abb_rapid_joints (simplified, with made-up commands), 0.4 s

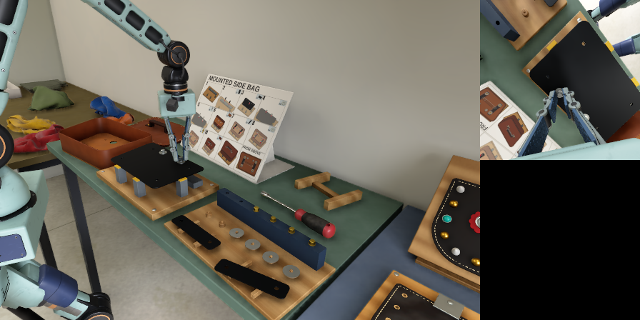R joints -30 20 -14 109 6 51 107, 457 139 101, 0 0 -100, -100 8 0, 16. Torso joints 320. Base. Camera 276 -727 477, 36 84 -41, 92 -39 2
MoveAbsJ [-29.7,20.0,-14.1,109.0,6.2,51.4,107.4], v10, fine, tool0;
g_MoveTo 15.9;
Set_torso [319.7];
Set_base [0.0,0.0,0.0];

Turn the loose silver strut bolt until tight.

MoveAbsJ [-28.4,19.9,-12.6,109.0,5.7,51.4,100.9], v20, fine, tool0;
g_MoveTo 20.1;
Set_base [0.0,-0.2,0.0];
